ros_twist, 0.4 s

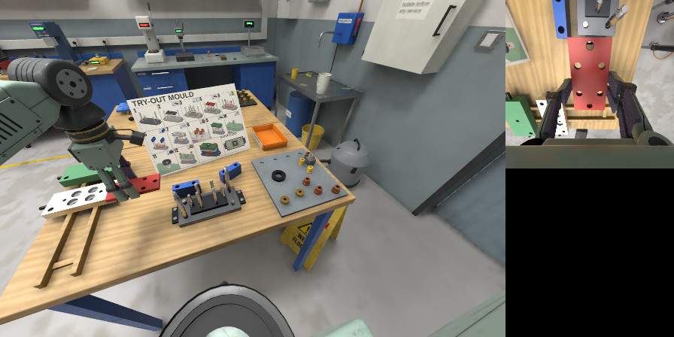R 620 179 165, 1 0 -100, -100 -2 -1, 58. Base. Camera 235 -27 494, 69 -24 -68, -33 -94 0

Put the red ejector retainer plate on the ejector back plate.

twist: {linear: {x: -0.019, y: -0.223, z: 0.059}, angular: {x: -0.01, y: 0.00, z: -0.02}}
gripper: {position: 0.048}
cmd_vel: {linear: {x: 0.000, y: 0.000}, angular: {z: 0.000}}
